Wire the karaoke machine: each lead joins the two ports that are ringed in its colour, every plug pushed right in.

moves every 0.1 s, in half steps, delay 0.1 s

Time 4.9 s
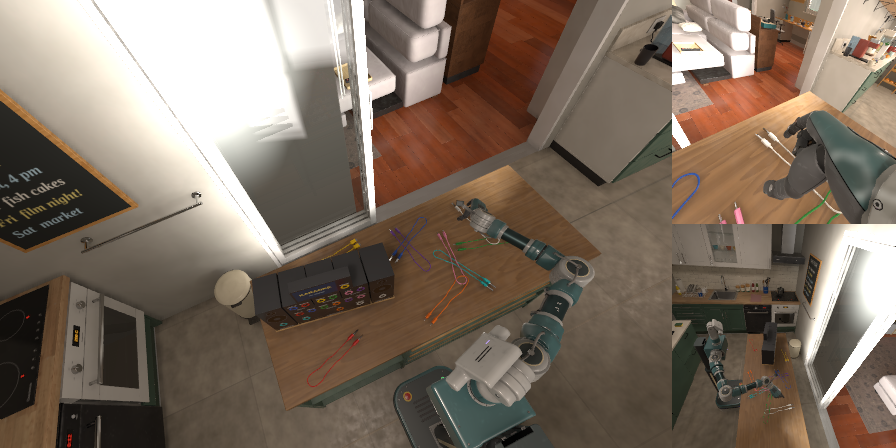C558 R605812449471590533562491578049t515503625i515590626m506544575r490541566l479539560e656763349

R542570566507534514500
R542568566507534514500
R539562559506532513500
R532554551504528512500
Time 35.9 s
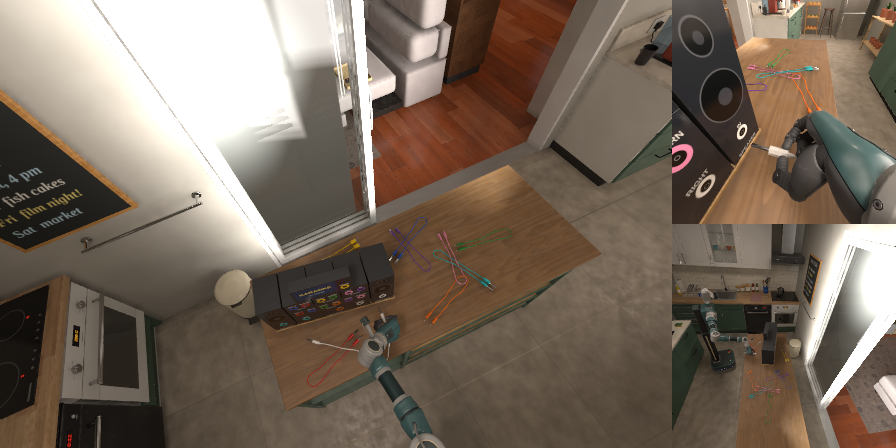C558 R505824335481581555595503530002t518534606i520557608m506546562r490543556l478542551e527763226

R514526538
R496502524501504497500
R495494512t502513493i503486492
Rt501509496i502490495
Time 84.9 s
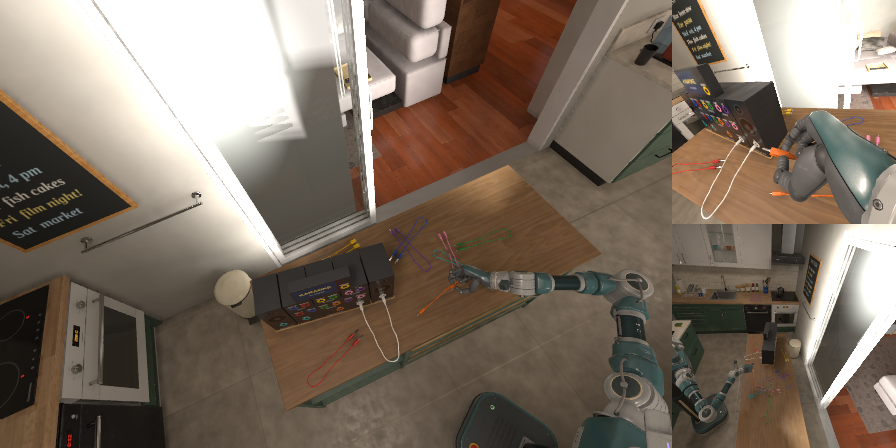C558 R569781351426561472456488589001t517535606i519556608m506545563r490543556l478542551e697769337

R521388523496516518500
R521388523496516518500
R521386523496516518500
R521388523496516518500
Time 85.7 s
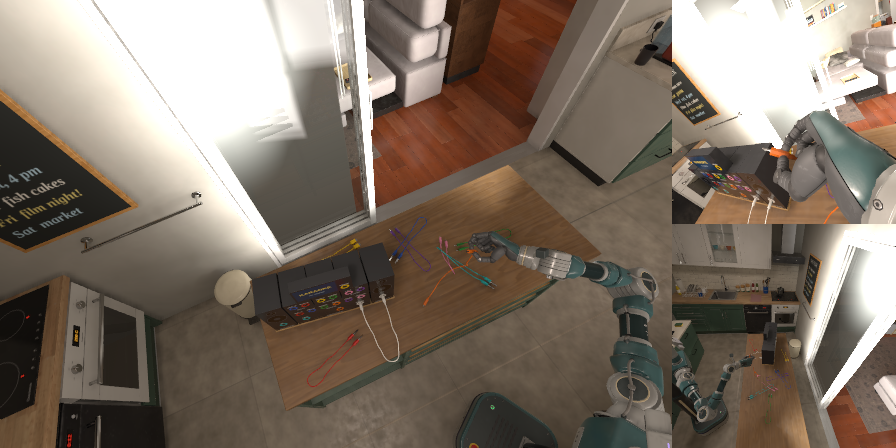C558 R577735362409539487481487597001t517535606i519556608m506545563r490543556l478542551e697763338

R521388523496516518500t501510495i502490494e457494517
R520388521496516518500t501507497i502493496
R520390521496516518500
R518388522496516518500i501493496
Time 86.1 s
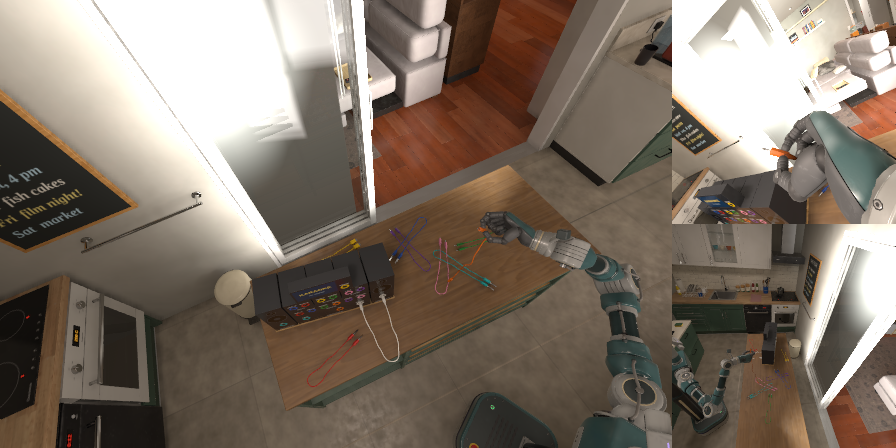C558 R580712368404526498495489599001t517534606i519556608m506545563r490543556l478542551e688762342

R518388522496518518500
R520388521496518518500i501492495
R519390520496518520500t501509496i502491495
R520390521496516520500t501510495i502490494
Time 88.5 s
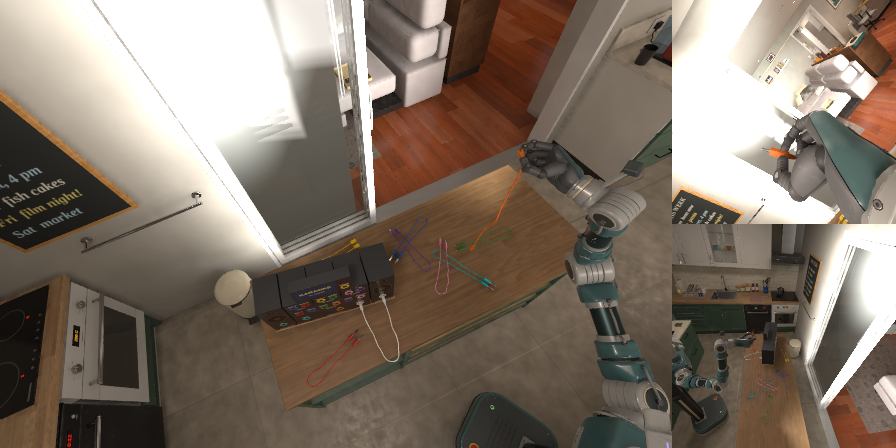C558 R590653383404496526526500597001t517534606i520555609m506545563r490543556l478542551e655735343

hold
hold
hold
hold
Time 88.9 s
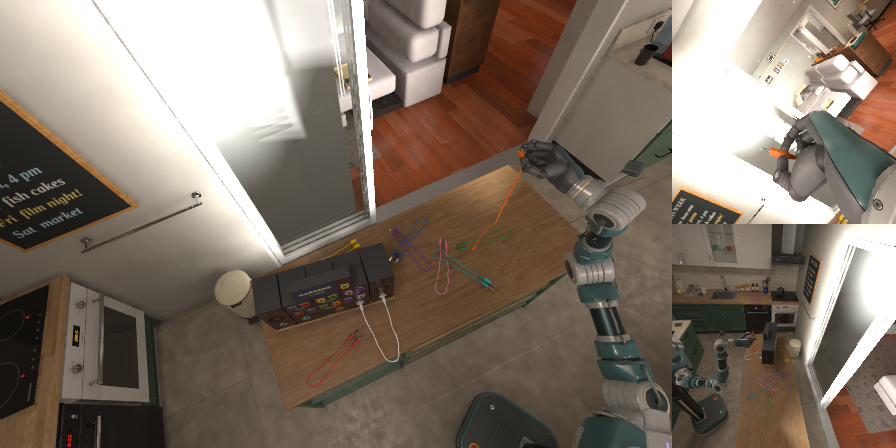C558 R590653383404496526526500597001t517534606i520555609m506545563r490543556l478542551e655735343

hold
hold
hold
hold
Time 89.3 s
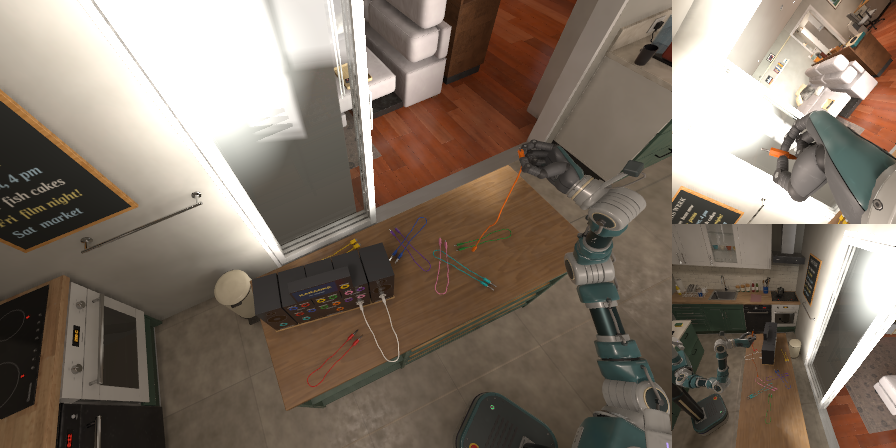C558 R590653383404496526526500597001t517534606i520555609m506545563r490543556l478542551e655735343

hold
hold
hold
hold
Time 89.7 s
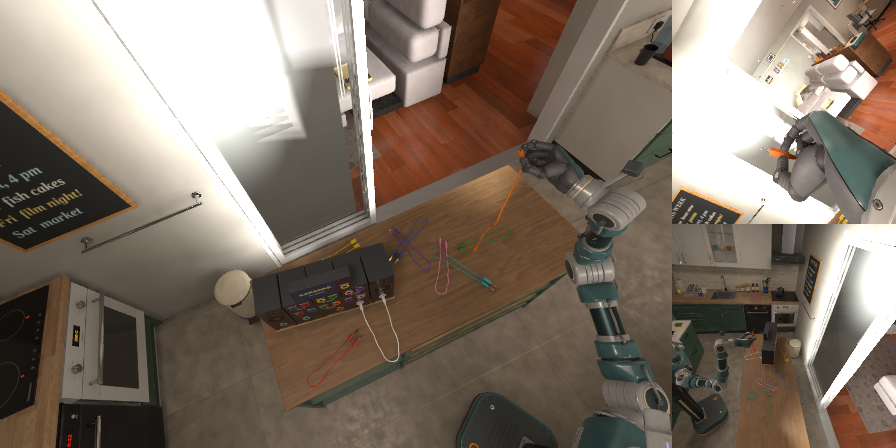C558 R590653383404496526526500597001t517534606i520555609m506545563r490543556l478542551e655735343

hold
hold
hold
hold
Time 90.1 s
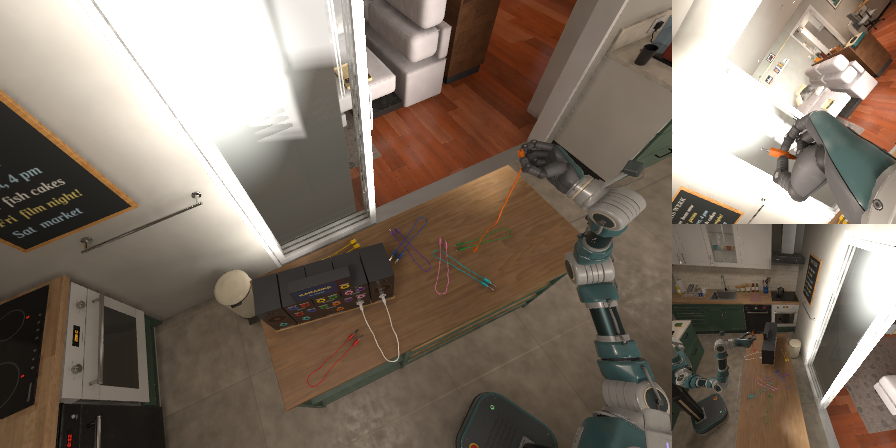C558 R590653383404496526526500597001t517534606i520555609m506545563r490543556l478542551e655735343

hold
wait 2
B501501500
B503504500
B505509500
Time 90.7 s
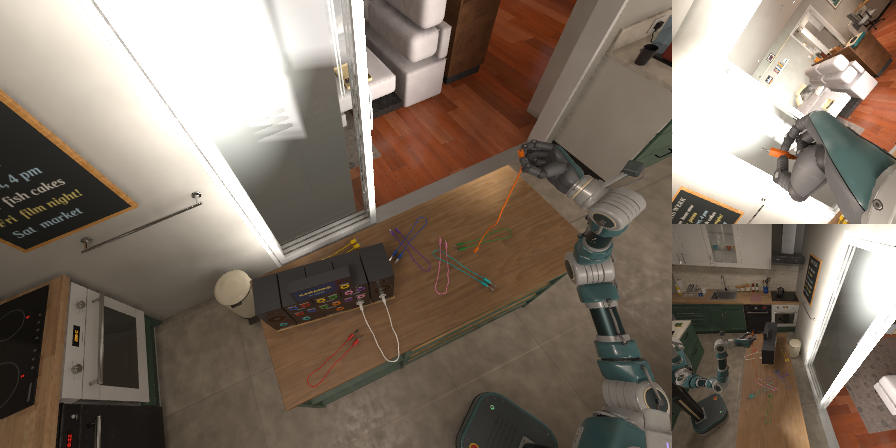C558 R590653383404496526526500597001t517534606i520555609m506545563r490543556l478542551e654735343

B508515500
B511520500
B515525500
B517529500
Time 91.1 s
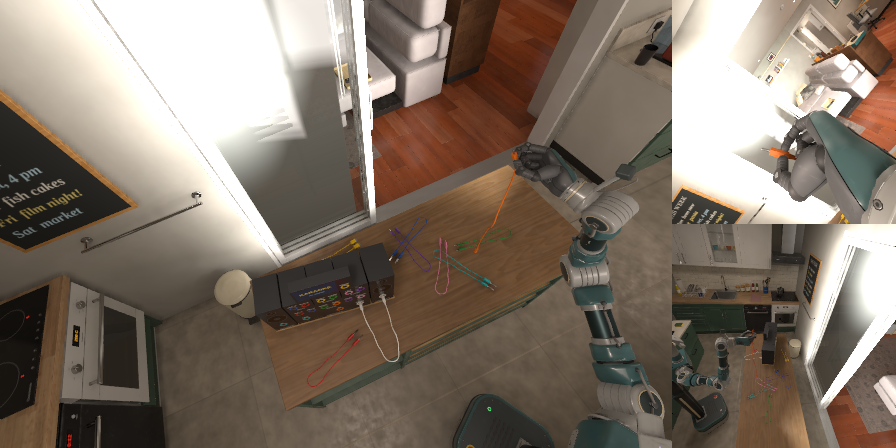C558 R585653380404496526526500597001t517534606i520555609m506545563r490543556l478542551e649735340

R501500497 B520533500
B522537500
B524541500
B526544500
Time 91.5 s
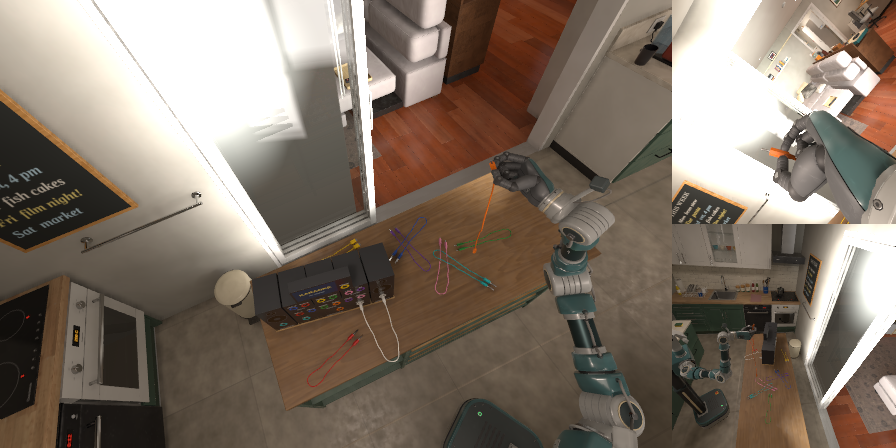C558 R570653374404496526526500597001t517534606i520555609m506545563r490543556l478542551e635735335

B529548500
B531551500
B533555500
B534558500
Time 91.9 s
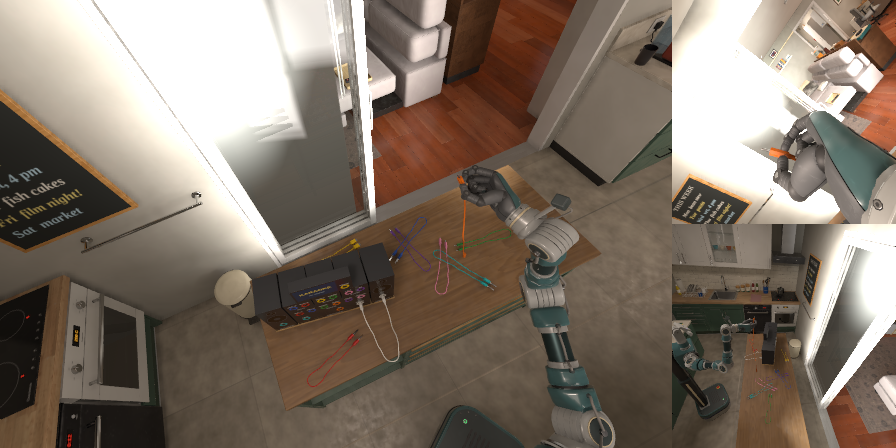C558 R550653366404496526526500597001t517534606i520555609m506545563r490543556l478542551e614735326

B535560500
B536562500
B538564500
B539566500
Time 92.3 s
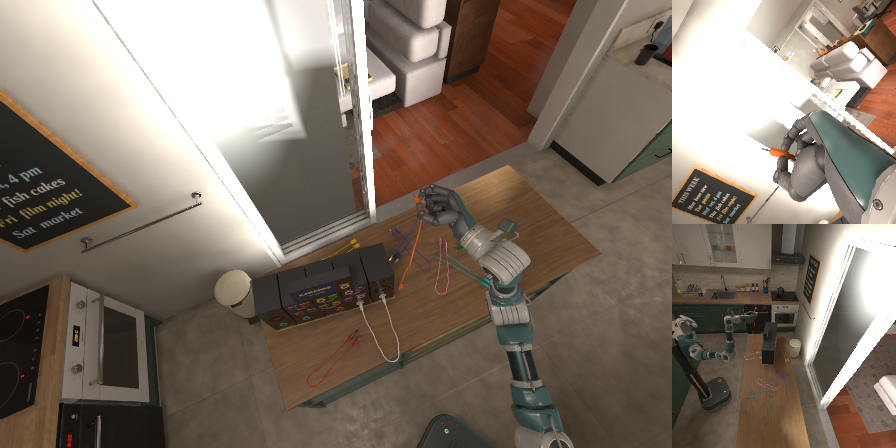C558 R523653354404496526526500597001t517534606i520555609m506545563r490543556l478542551e588735315

B540566500
B540567500
B540568500
B540568500
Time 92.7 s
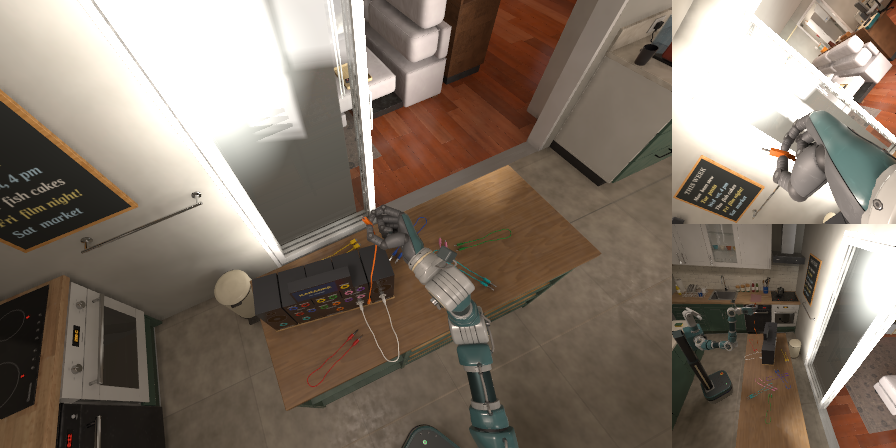C558 R494653342404496526526500597001t517534606i520555609m506545563r490543556l478542551e559735303

B540568500
B540567500
B540567500
B539565500
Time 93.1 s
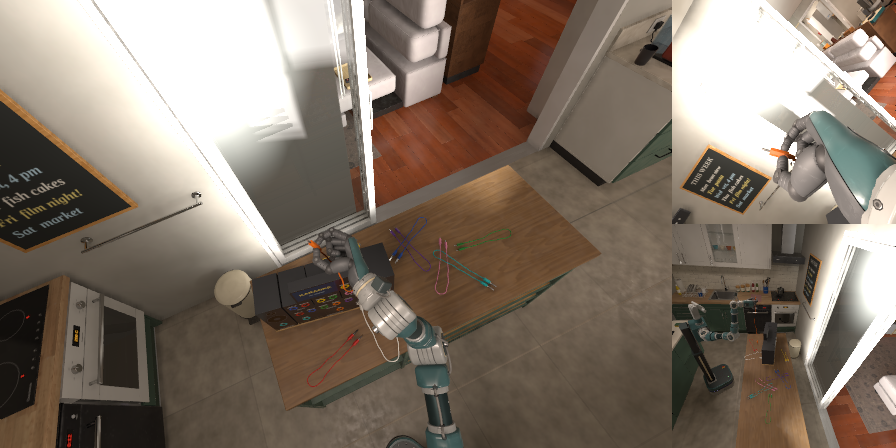C558 R464653330404496526526500597001t517534606i520555609m506545563r490543556l478542551e529735290

B538563499
B536561500
B535559500
B533557500
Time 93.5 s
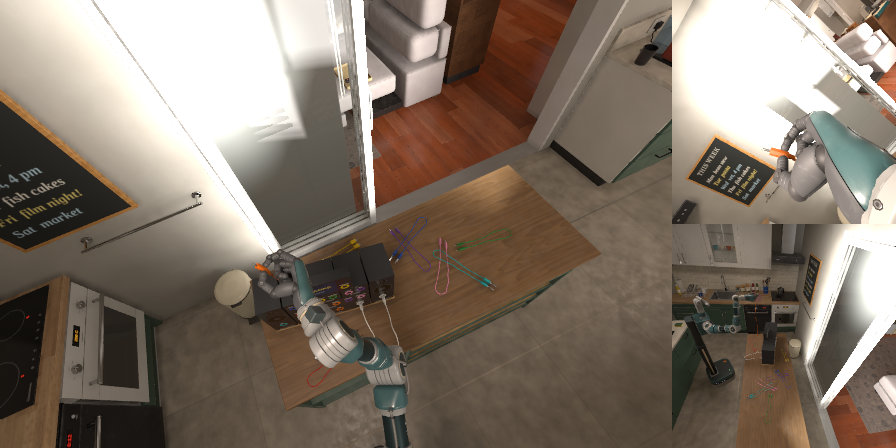C558 R436653318404496526526500596001t517534606i520555609m506545563r490543556l478542551e501735278

B532554500
B530551500
B528547500
B526544500
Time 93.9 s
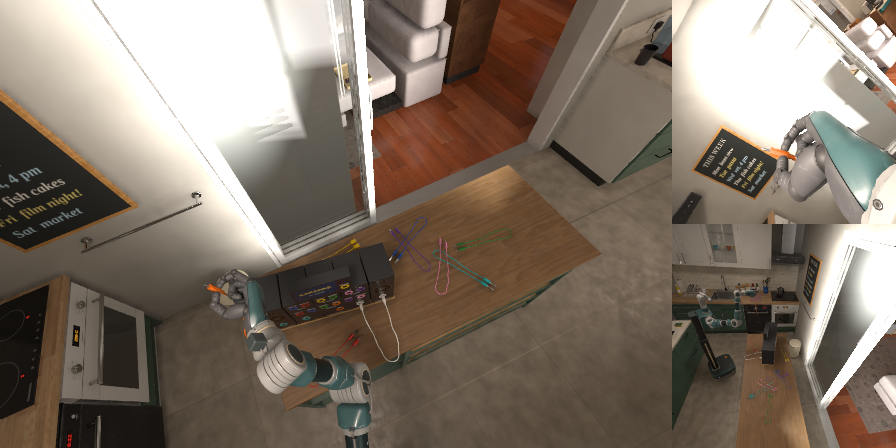C558 R412653307404496526526500597001t517534606i520555609m506545563r490543556l478542551e477735268

B524540500
Rt502506497i500493495 B521536500
B519531500
B516527500
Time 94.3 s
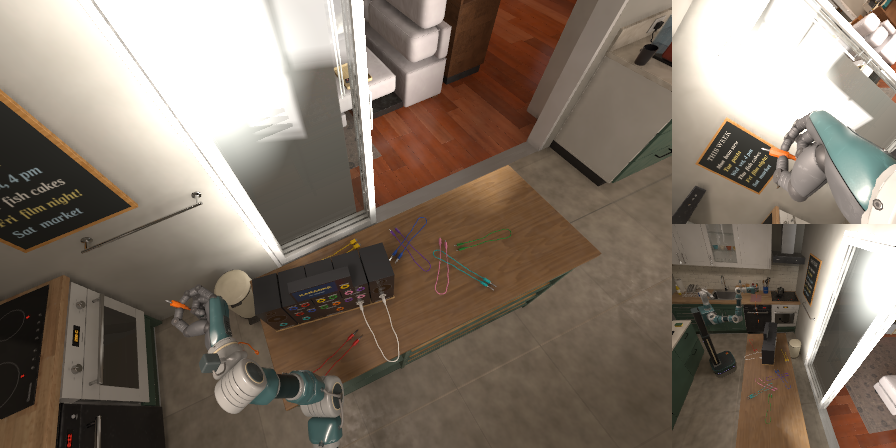C558 R394653300404496526526500597001t518534606i519555608m506545563r490543556l478542551e459735260

B513522499
B510518500
B508513500
B505508500
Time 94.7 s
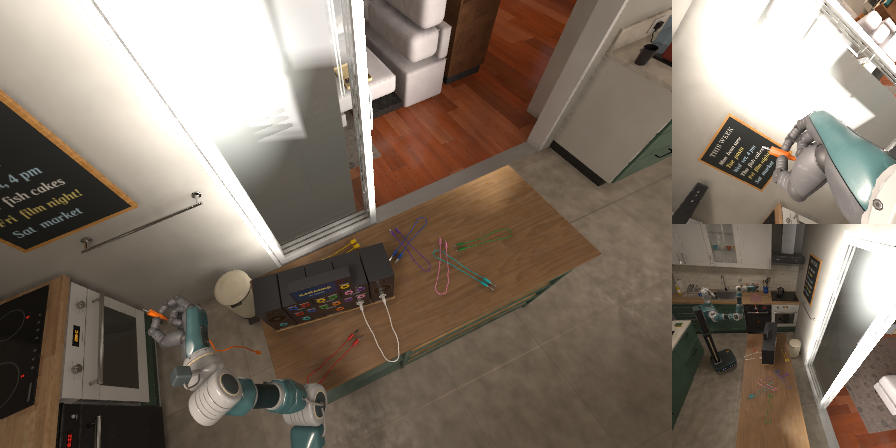C558 R384653296404496526526500596001t518534606i519555608m506545563r490543556l478542551e449735256

hold
hold
hold
hold
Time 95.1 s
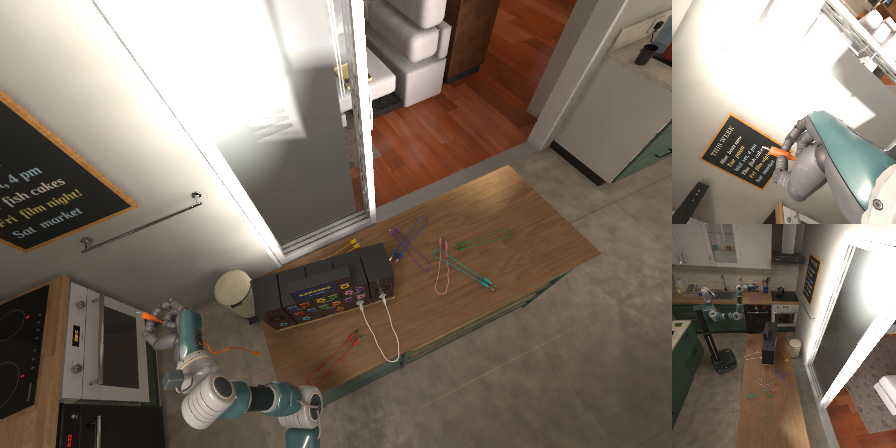C558 R382653295404496526526500596001t518534606i519555608m506545563r490543556l478542551e447735255

hold
hold
hold
hold
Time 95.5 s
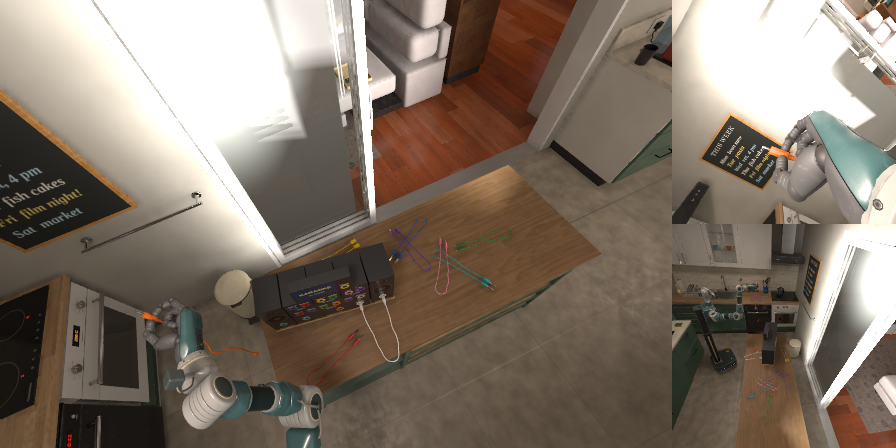C558 R382653295404496526526500596001t519534606i519555608m506545563r490543556l478542551e446735255

hold
hold
R503498496
R504498498
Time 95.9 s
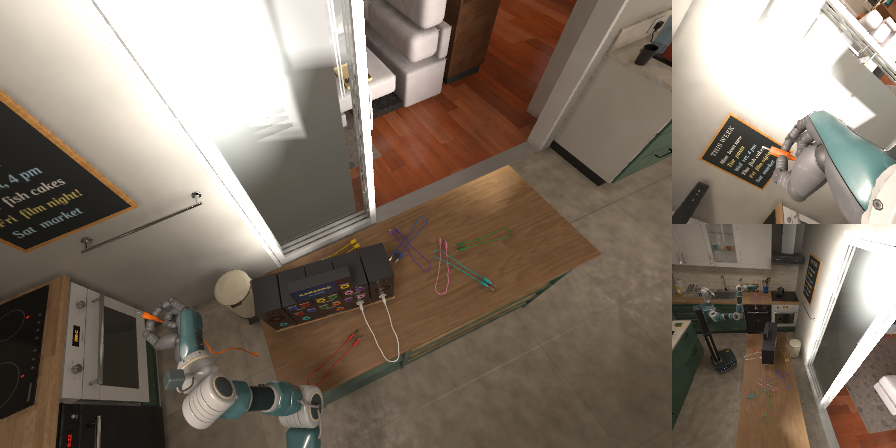C558 R382653295404496526526500596001t519534606i519555608m506545563r490543556l478542551e446735255

R507496501
R512496505500502500500
R514496511
R517498516500504500500
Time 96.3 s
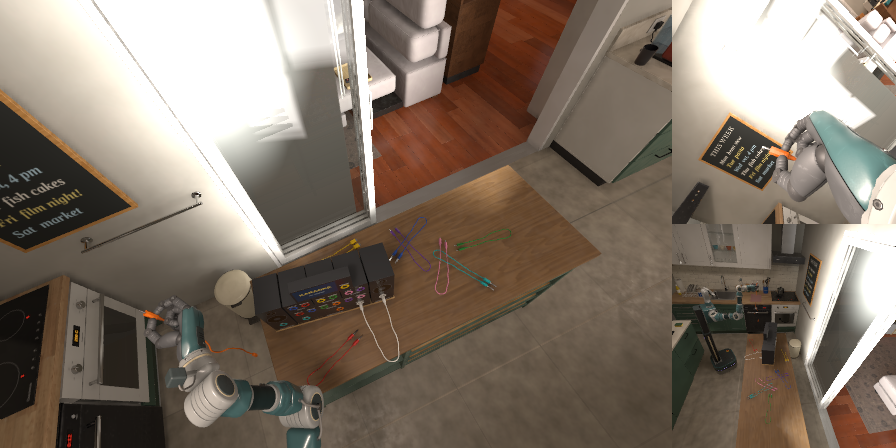C558 R383653296404496527527500596001t519534606i519555608m506545563r490543556l478542551e447735255

R520496517t500506498
R522496521502504499500
R522496521
R522498521500504500500
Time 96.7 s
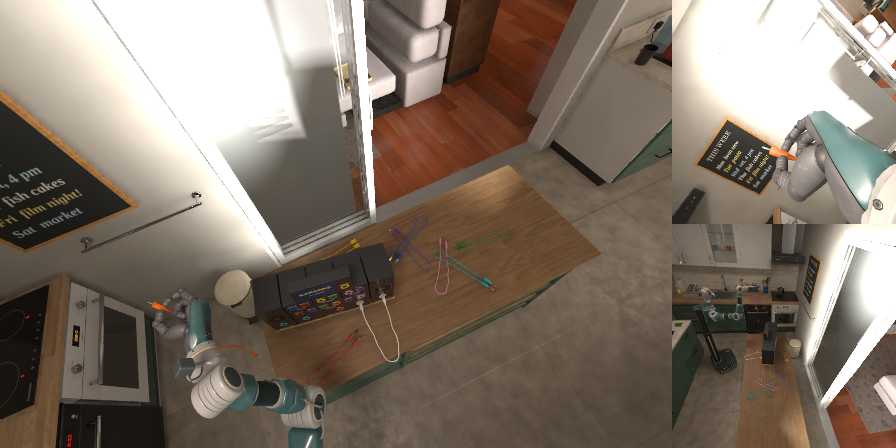C558 R387653301404496529529500596001t518534606i519555608m506545563r490543556l478542551e449734255

R522496521501504502500
R522496521501504502500
R522496522500504500500
R522496522500504500500
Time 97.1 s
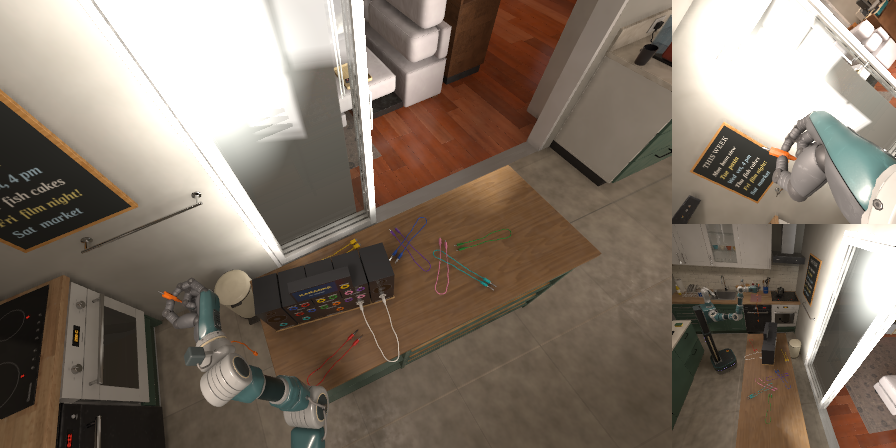C558 R391652306405495531531500595001t518534607i519555608m506545563r490543556l478542551e451734255

R519498520500504500500
R515500517500504500500
R513498513
R512498510500502500500
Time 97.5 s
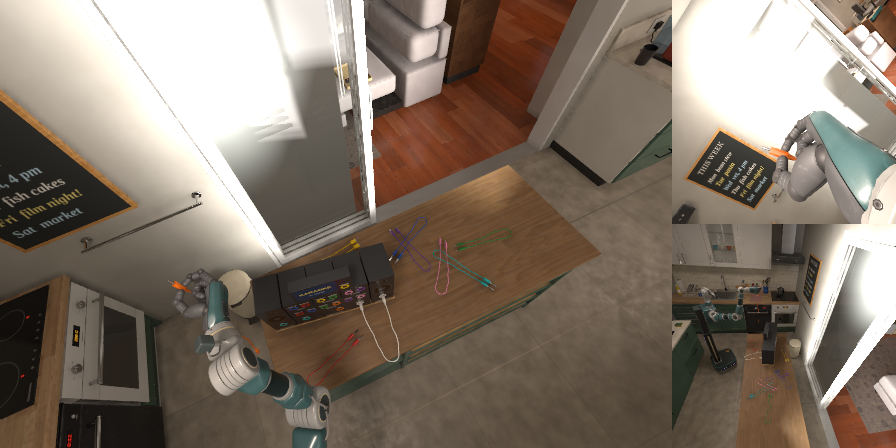C558 R395652311406496534534500594001t518534607i519555608m506545563r490543556l478542551e452734255

R507498505500502500500
R505498502
hold
hold
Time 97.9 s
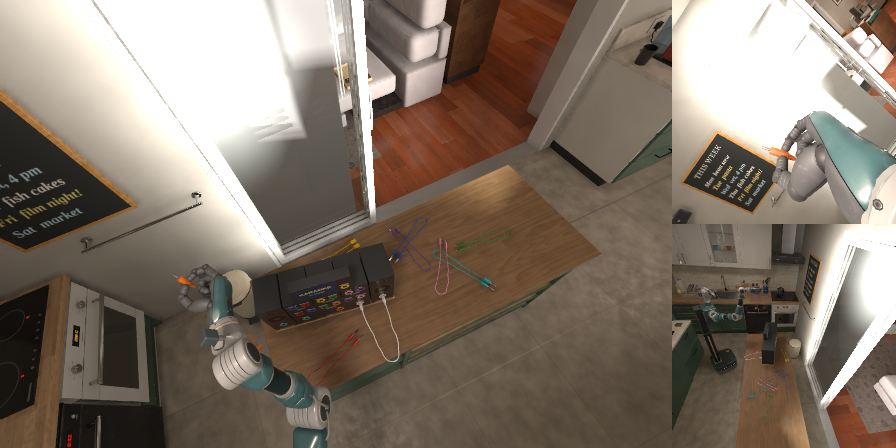C558 R397652314406496535535500594001t518534607i519555608m506545563r490543556l478542551e452733255

Rt500507497
hold
hold
hold
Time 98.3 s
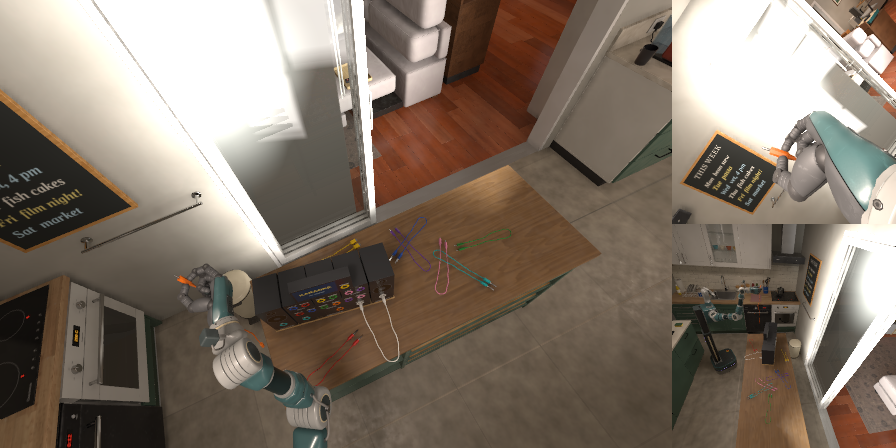C558 R397652314406496535535500594001t518534606i519555608m506545563r490543556l478542551e452733255

hold
hold
hold
hold
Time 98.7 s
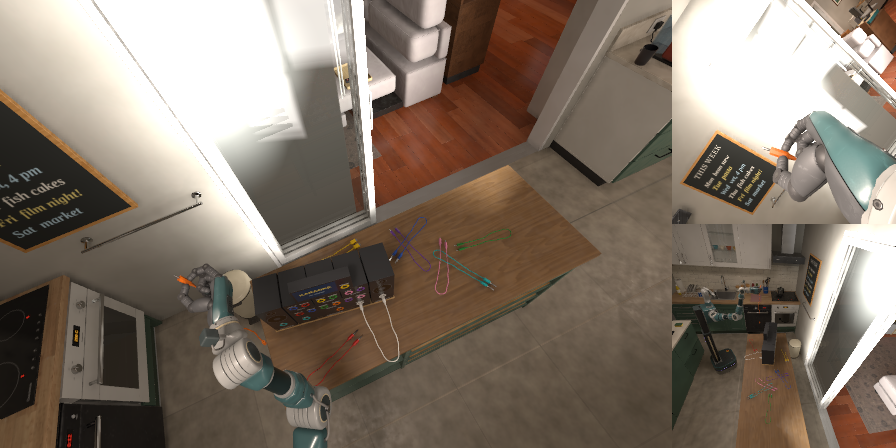C558 R397652314406496535535500594001t518534606i519555608m506545563r490543556l478542551e452733255

R500510496
R500526496499500498500
R500552496498500496500
R501574497497502495500
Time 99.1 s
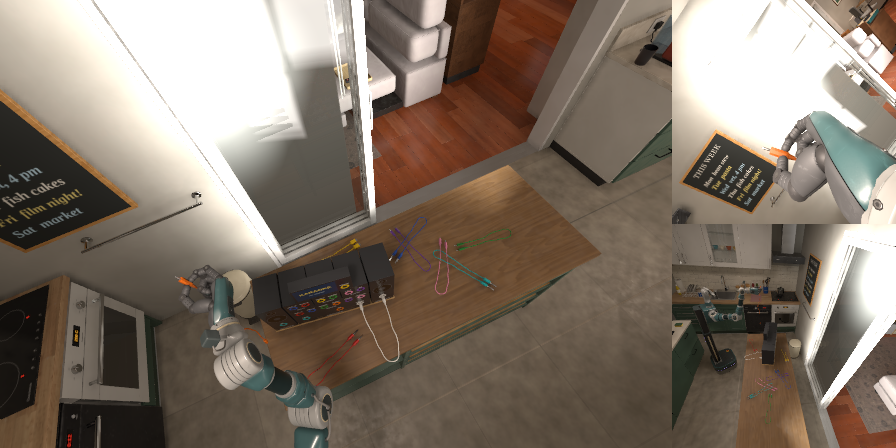C558 R397655314406496535535500594001t518534606i519555608m506545563r490543556l478542551e454736255

R499594498496502493500
R498604496494500492500t500508496i502492495
R498610496494500492500t500510495i502490494e562568498
R498610496496500491500t500511494i502489493e570560492
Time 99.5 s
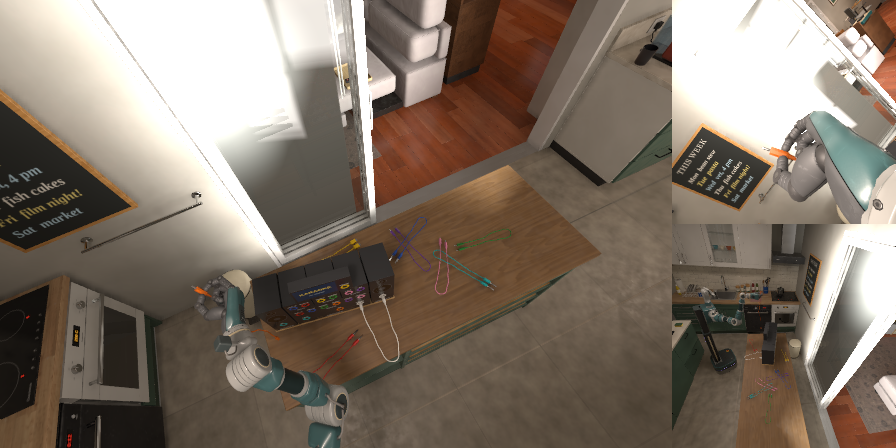C558 R396673314407501536536502593001t517534606i519555608m506545563r490543556l478542551e464748257

R498610496496500491500t501513493i502488492
R500610496494500492500t502514493i502486491
R502610495494502492500t502513493i499488492
R504606496495502489500t503514492i500487491
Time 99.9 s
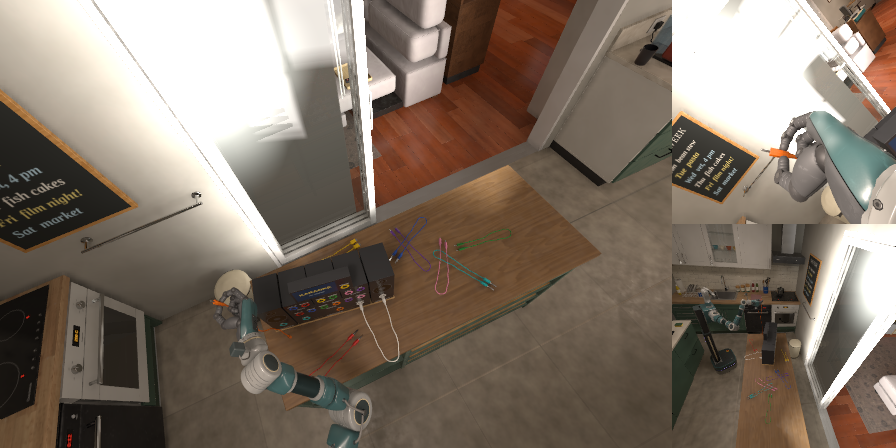C558 R396697314407508536537503593000t516535606i521555608m506545563r490543556l478542551e479758254

R519598493493500486500t503513493i502488492
R538588487491500482500t503514492i502487491
R560574481491500478500i502486491
R575566476491500473500
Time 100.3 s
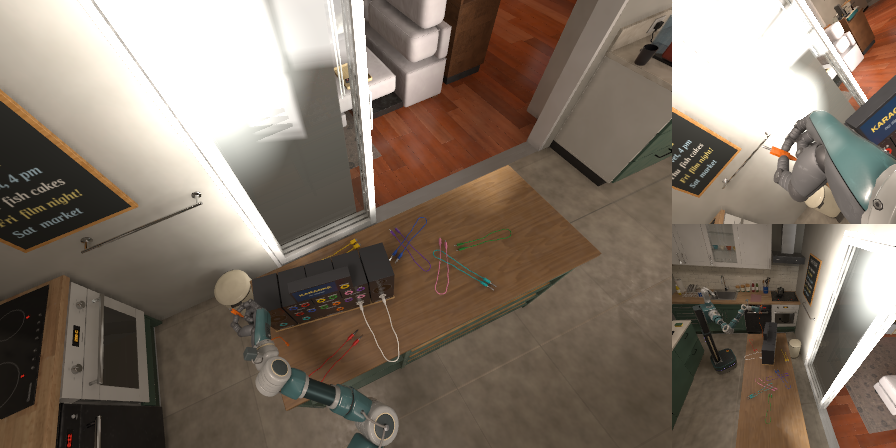C558 R400718313409518536538505592000t517535606i519555608m506545563r490543556l478542551e497756246

R581562475490500471500e585436419
R583562474488502472500
R580568480487506473500
R573574486486510476500
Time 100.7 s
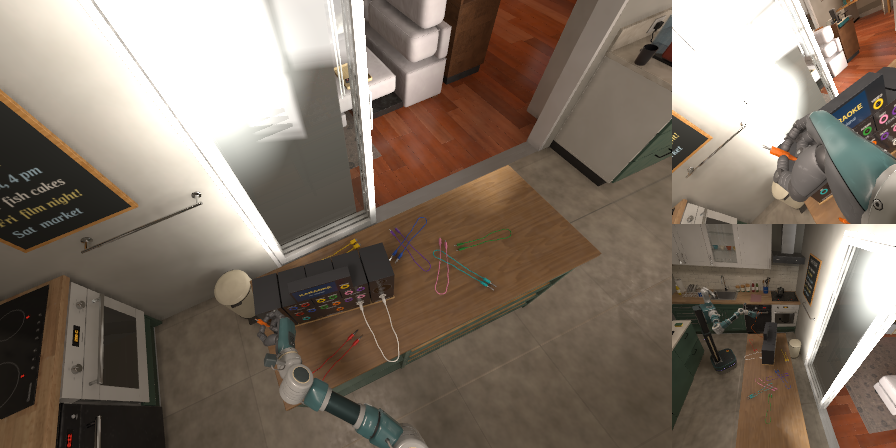C558 R416733309414537535539504592000t517535606i519555608m506545563r490543556l478542551e515743230

R564582490485518479500
R558590495484526481500
R554594500485530483500
R552596501483532484500
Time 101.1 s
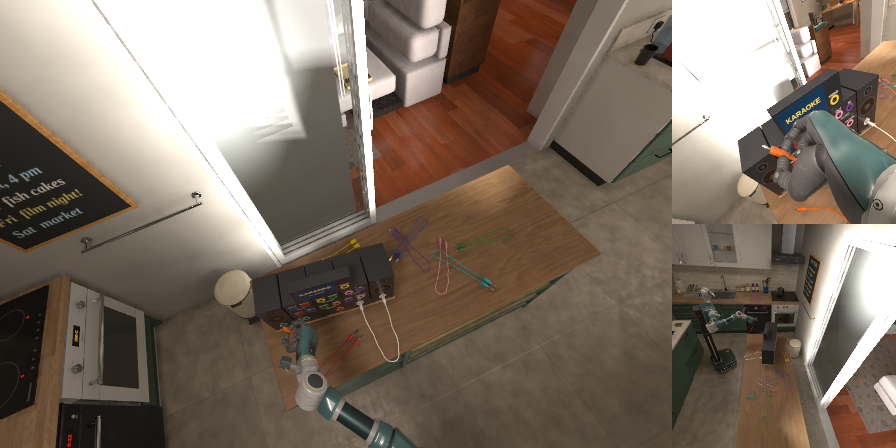C558 R430750307425553540551507586000t517535606i519555608m506545563r490543556l478542551e521736219

R552596501483534484500t502512494i502488492
R550596502483534484500t502514493i502487491
R551596503484534486500t502512494i502488492
R551598503484534486500t502514493i502487491e484510526
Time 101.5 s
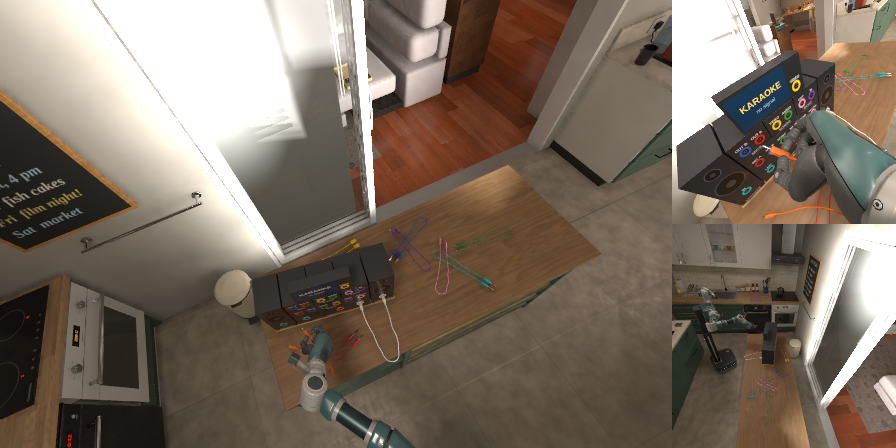C558 R442771308442565549570509571000t517535606i519555608m506545563r490543556l478542551e520734220

R548598507484532486500t502512494i502488492e482516531
R544596512484530486500t502511495i502489493e477524539
R539596520486530485500t501509496i501491494
R532596529487528487500t502508497i502492495
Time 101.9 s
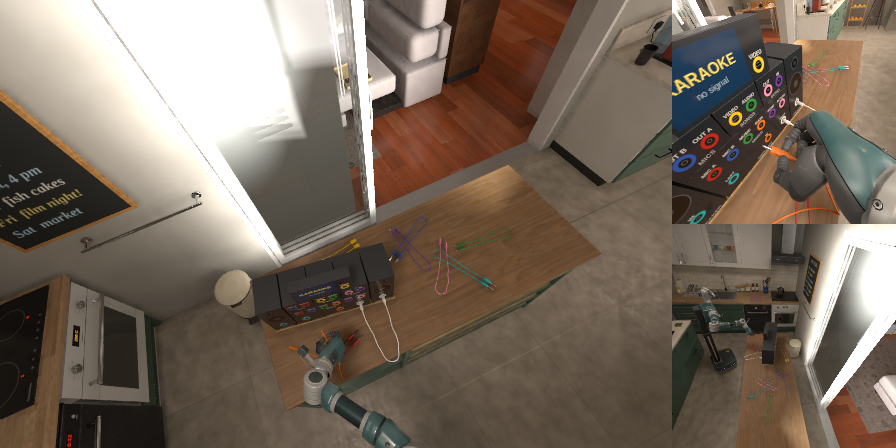C558 R453791311460576552585509552000t517535606i519555608m506545563r490543556l478542551e516736226

R526596538487524488500t501507497
R523594546490522489500t501506497i501493496
R521596550490522489500t501508496i501492495
R518592549491520491500t501510495i501491494
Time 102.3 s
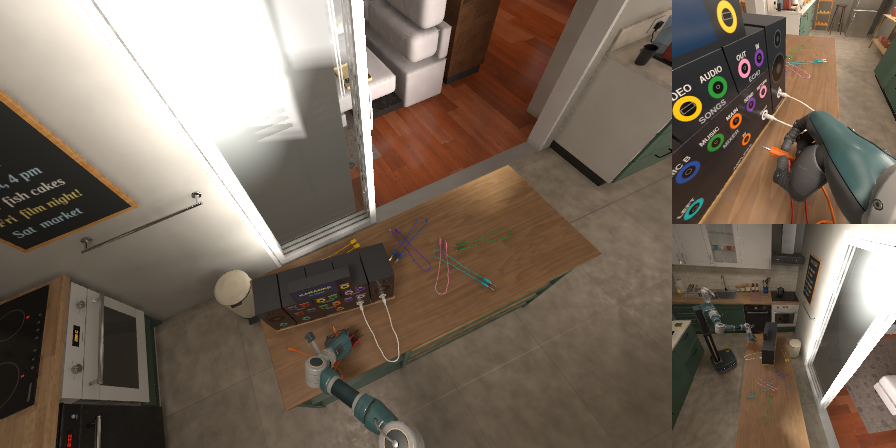C558 R460812319476583550593505535001t517534606i519555608m506545563r490543556l478542551e509746236

R515582548491518491500t501511495i502489493
R513568547494516492500t502513494i503488492
R505546545496512496500t502514493i503487491
R499526538t502515492i501486490
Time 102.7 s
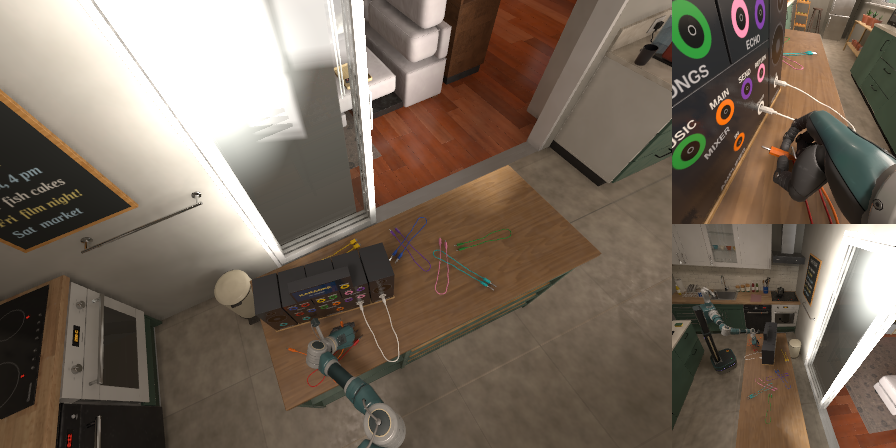C558 R463830329488587547597501523000t517535606i520555608m506545563r490543556l478542551e499760245

R496508529499502498500
R496500515t501510495i502490493
R496496506t501506497i501493495
Ri501493496
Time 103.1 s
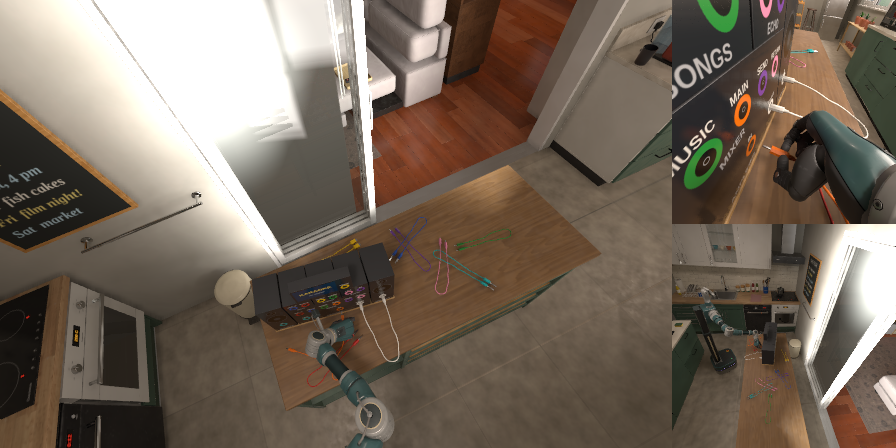C558 R463834336490588546598500520000t517535606i519555608m506545563r490543556l478542551e493766247

hold
hold
hold
hold
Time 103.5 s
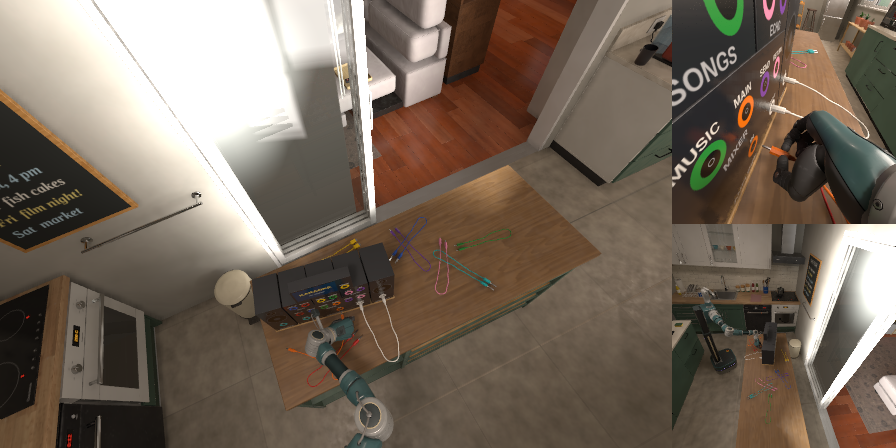C558 R463833336490588546598500520000t518534606i519555608m506545563r490543556l478542551e493766247

R502496499
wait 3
R499500498
R498504501500496500500
R497506504498492501500
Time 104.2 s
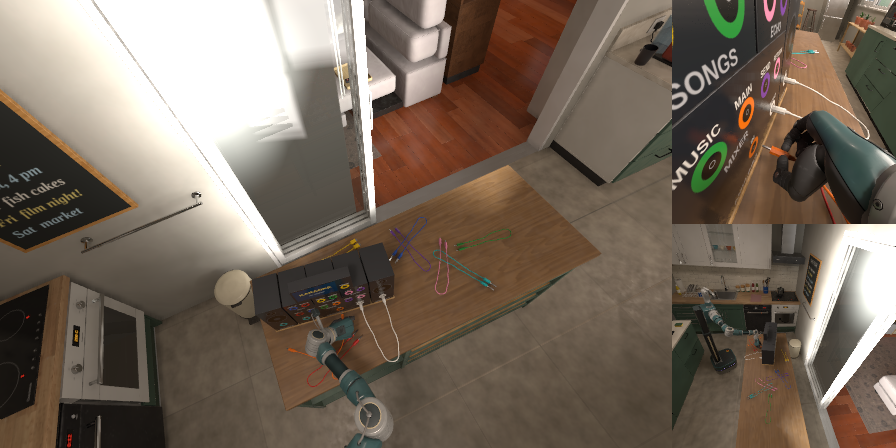C558 R463833337490588546598500520000t518534606i519555608m506545563r490543556l478542551e492766247

R498506505497492499500
R497504504497494499500
R497500504
R498498505
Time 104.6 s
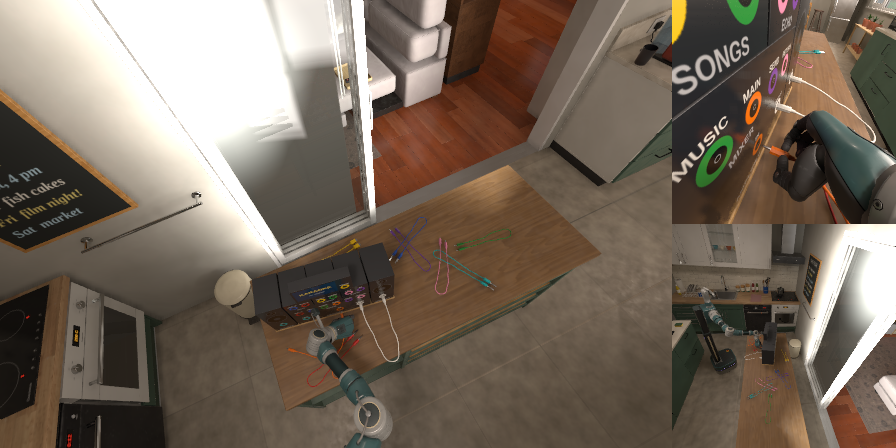C558 R462835338488589544597500525000t518534606i519555608m506545563r490543556l478542551e492767248

R500496504
R497498504
R497498504
R497498504
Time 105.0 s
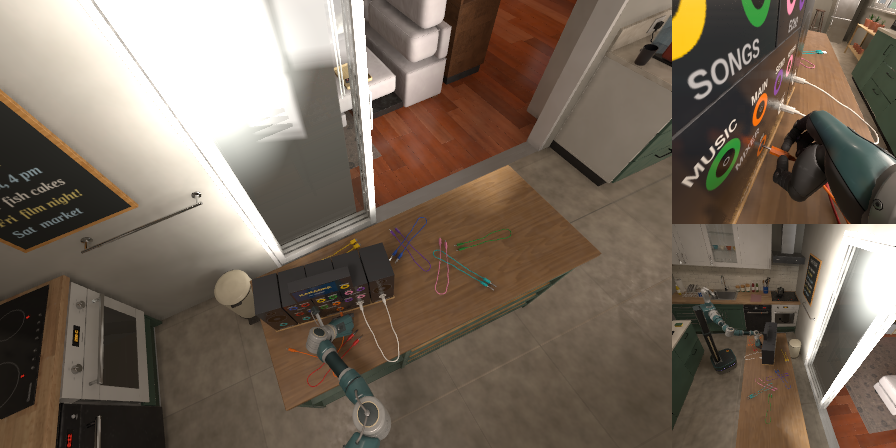C558 R462835340488589544597500525000t518534606i519555608m506545563r490543556l478542551e491768248

R499494503503500501500
R499494503505500502500i501492495
R500494504505500502500t501509496i502491494
R501498497500500500500t501510495i502490493
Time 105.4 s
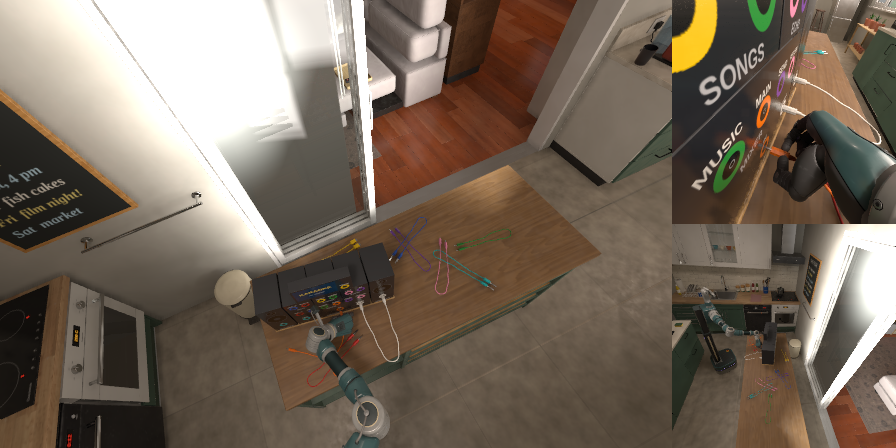C558 R462834341488588545597501525001t517534606i519555608m506545563r490543556l478542551e490768248

Rt502512494i502488492
R498500496
hold
hold
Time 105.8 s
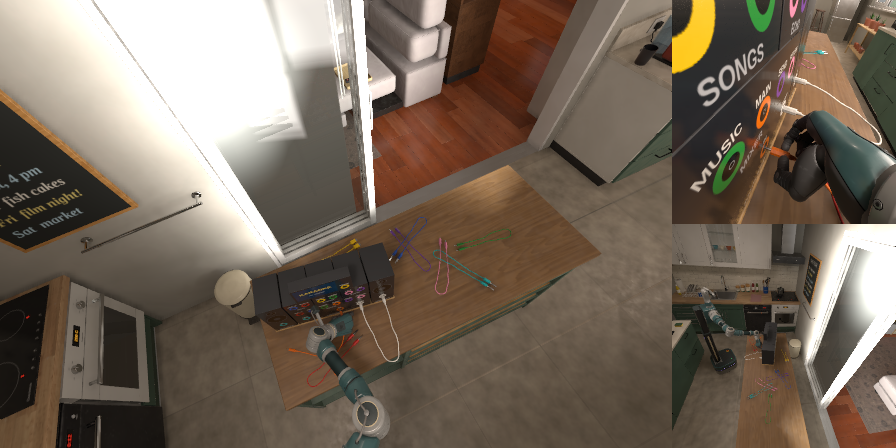C558 R462834341488588545597500525000t517535606i520555608m506545563r490543556l478542551e490768248

hold
hold
Rt502513494i501487491
hold
